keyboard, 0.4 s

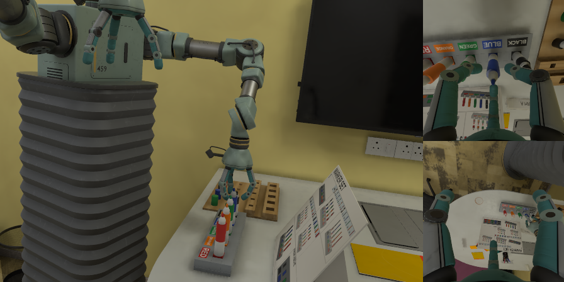R -191 17 794, 0 100 0, 52 0 85, 142, tips 0 -82 147, 71 41 147, -71 41 147. L 105 399 1088, 0 100 0, -24 0 97, 47, tips 0 31 147, 27 -16 147, -28 -15 147. Base. Camera 534, 2 21 98, 100 -9 0

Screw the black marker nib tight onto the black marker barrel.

L> d1 r46 w12 q33 x1
